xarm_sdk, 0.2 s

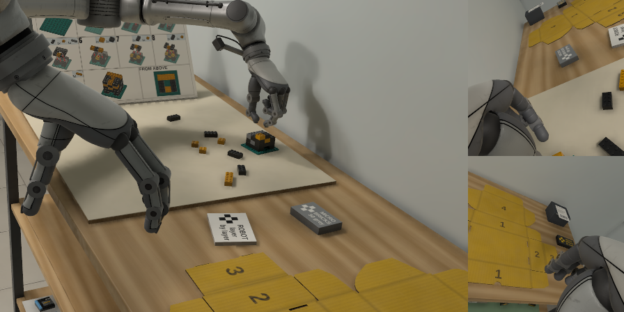R 493 -400 280, 0 0 -100, 100 0 0, 104, tips 9 -10 133, 25 112 135, 7 113 135, -11 113 131. L 699 433 78, -5 -11 -99, -66 75 -4, 10, tips 17 -32 122, 18 -70 124, 7 -47 80, -11 -44 71. Base. Camera 619 -997 598, 2 92 -39, 100 2 8
right.set_servo_cartesian([492.9, -399.7, 279.8, -179.9, 0.1, 90.0])
right.set_gripper_position(850)
right.move_thumb(8.8, -10.0, 133.1)
right.move_index(24.9, 112.2, 134.9)
right.move_middle(6.5, 112.7, 135.3)
right.move_ring(-11.4, 113.1, 131.3)
left.set_servo_cartesian([699.4, 433.3, 77.8, -177.5, -6.4, -138.6])
left.set_gripper_position(81)
left.move_thumb(16.6, -32.0, 122.4)
left.move_index(18.5, -69.6, 123.7)
left.move_middle(6.8, -46.7, 79.9)
left.move_ring(-10.7, -43.6, 71.4)
base.move(0.0, 0.0, 0.0)

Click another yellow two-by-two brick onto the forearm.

right.set_servo_cartesian([492.8, -399.8, 279.7, -179.9, 0.1, 90.0])
left.set_servo_cartesian([674.4, 429.2, 81.6, -177.8, -6.0, -134.0])
left.set_gripper_position(108)
left.move_thumb(16.2, -30.2, 122.4)
left.move_index(18.0, -71.1, 123.7)
left.move_middle(6.8, -46.9, 79.8)
left.move_ring(-10.7, -43.4, 71.1)
